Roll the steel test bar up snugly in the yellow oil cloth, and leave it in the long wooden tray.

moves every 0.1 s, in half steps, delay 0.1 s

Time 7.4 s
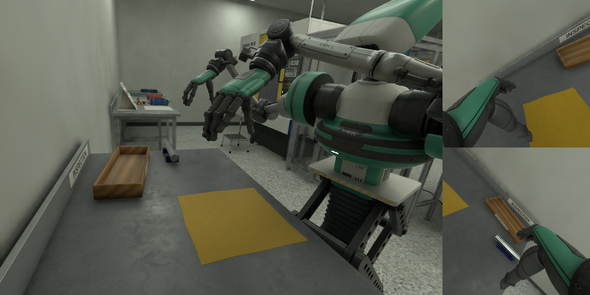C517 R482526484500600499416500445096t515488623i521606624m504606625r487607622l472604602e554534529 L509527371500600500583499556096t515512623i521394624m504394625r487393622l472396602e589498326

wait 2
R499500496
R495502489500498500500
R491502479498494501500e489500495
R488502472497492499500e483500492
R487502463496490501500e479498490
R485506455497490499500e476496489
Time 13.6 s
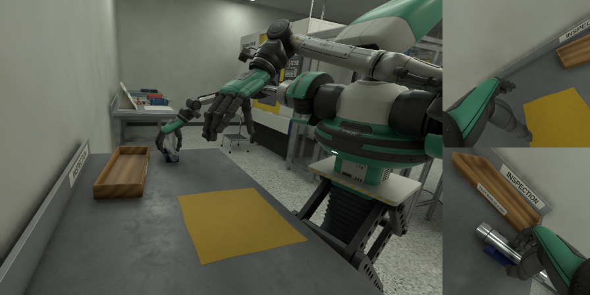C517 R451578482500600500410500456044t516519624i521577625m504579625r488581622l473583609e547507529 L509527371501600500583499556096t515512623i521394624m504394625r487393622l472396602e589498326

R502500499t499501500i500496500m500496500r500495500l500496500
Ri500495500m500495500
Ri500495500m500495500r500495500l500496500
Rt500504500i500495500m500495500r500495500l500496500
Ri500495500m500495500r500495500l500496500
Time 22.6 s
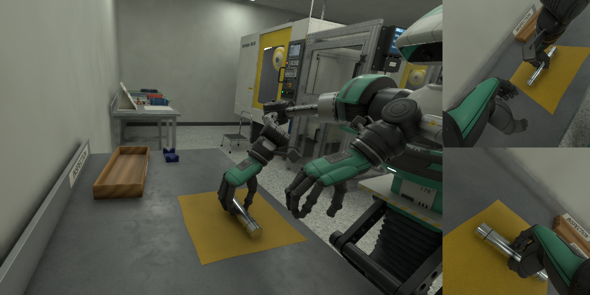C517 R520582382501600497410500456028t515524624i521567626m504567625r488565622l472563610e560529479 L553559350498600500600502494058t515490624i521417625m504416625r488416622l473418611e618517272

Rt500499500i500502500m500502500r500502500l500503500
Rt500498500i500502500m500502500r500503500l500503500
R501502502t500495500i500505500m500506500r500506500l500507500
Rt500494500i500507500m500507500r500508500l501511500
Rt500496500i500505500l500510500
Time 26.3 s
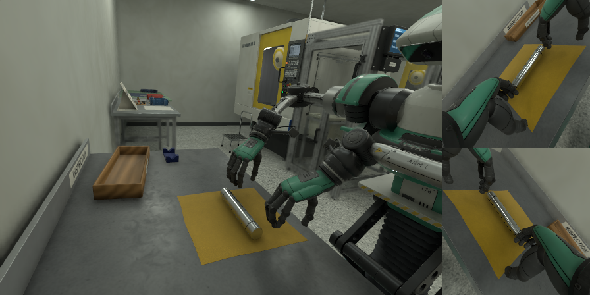C517 R529578413498600498431497428058t515510624i521583626m504583625r487584622l472586610e588512504 L548578364498600500600502494058t515490624i521417625m504417625r488416622l473418611e606526282

R504534499 L500536500
R504528499 L502530499
R503522501 L502524499
R500512500 L500512500
hold
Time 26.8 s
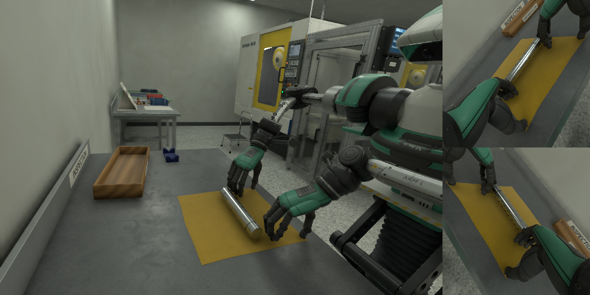C517 R530584413498600498431497427058t514510624i521583626m504583625r487584622l472586610e587513503 L548584364497600500600503494058t515490624i521417625m504417625r488416622l473418611e607529283

Lt500500501
hold
Lt501500501
R498506501t502500501
R498504501 L500502500
R498502501t501503501i499499500m500499500r500496500l500496500 Lt501498500i500501500r500505500l499497498
R498502501t501509499i499497499m500498499r500494500l500494500 L497502499t501493500i500504500m500502500r500506500l499502498
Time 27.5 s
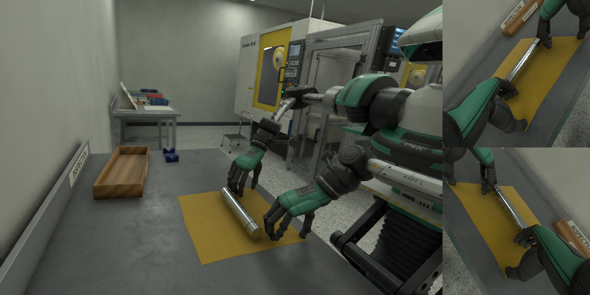C517 R530584413498600499431498427058t514510625i521583626m504583625r487584622l472586610e587513503 L548584364498600500600502494058t515489625i521417625m504417625r488416622l473418611e606529283

R497502499t501514498i500494499m500497499 L496502501t501488499i500506500m500503500
R496504498t501515498i500494499m500497499 Lt501485499i500507500m500504500r500503500l500503498
R495502496i500495500m500496500r500496500l500497500 L496502501t501489499i500506500m500505500r500504500l500503499
Rt501509499i500494500m500494500r500495500l500495500 L496500501t501489498i500507499m500507499r500506500l500505500
R498500497t500505500r500495500l500495500 L496500501t500494499i500506499m500506499r500507500l500506500
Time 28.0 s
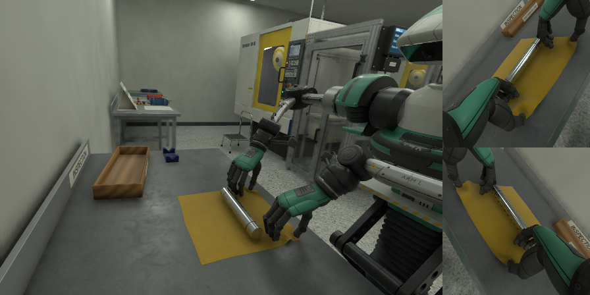C517 R529584413498600498431498428037t515525623i521576625m504579624r487577622l472579610e586513503 L547584364498600500600502494037t516476624i521425625m504422625r488423622l473422609e606529283

R498500497t499492502i500500501m500498501r500501500l500500499 L496500501t499508501i500499500m500502500r500499500l500499500
R498500497t499492502i500500501m500498501r500500499l501500500 L496500501t499507502i500498501m500499501r500501500l499500500
R496500498t500498501i500499500m500500501r500496500l500496500 L496500501t499507502m500501501r500499500l500498500
R496502498t501507499i500495499m500498500 Lt500502500m500501500r500503500l500503500
Rt501514497i500492498m500497499r500495500l500495500 L497502499t500496500i500503500m500502500r500505500l500505500
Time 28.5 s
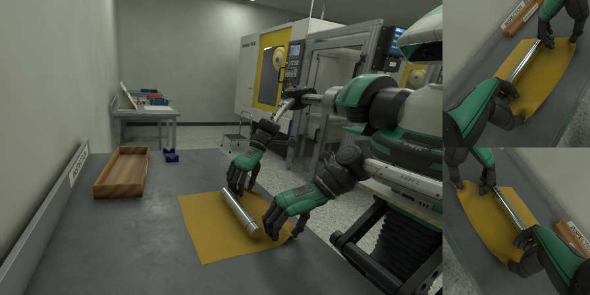C517 R528584412498600498431497428035t515524624i521573625m504575626r487572621l472574609e585514503 L546584364497600500600503494037t515478624i521426626m504426625r488427622l472424609e606529284

R499502498498500501500t501511498i500494499 Lt501491498i500506499m500502499l500505500
R503500501497500502500t500509498i500495499m500497499r500497500l500497500 L502500499501500504500t501486497i500508498m500504499
R505498504495500503500t500503500m500498500r500497500 L504498499500500507500t501490498i500505499r500502500l500502500
R506498506493500504500t500505499i500496500m500497500r500497500l500497500 L509498499500500507500t501492498i500504499m500503499r500502500l500502500
R506498506m500497500 L510498501499500506500t499507502i500498501m500500501r500502500l500502500
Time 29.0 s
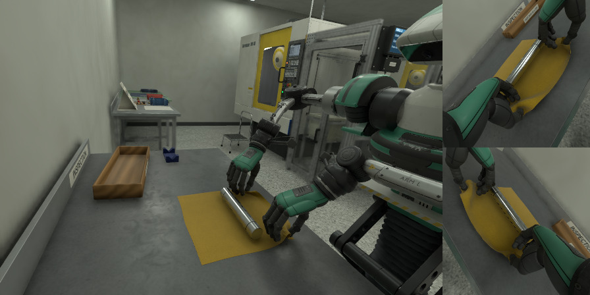C517 R529584412496600495431494428014t516538622i521564624m504570625r487566621l472569609e587513504 L546584364494600500600506494018t516465622i521434624m504430624r488432622l472430609e607529283

R506498506498500504500t499492503i500503502m500499501r500498500l500497500 L509500499t499505503i500501501m500503501r500504500l500504500
R504500507t499494503i500499501m500495501r500495500l500495500 L506500498501500502500t499504502m500508501r500505500l500505500
R504500507i500498501m500496501 L506500498t500499501i500503500m500509500r500505500l500505500
R506502506t500501501i500495500m500491500r500495500l500494500 L507500500t500497500i500504500m500507500r500505500l501506500
R506502506t500502501i500495500m500494500r500496500 L507500500i500504500m500505500r500505500
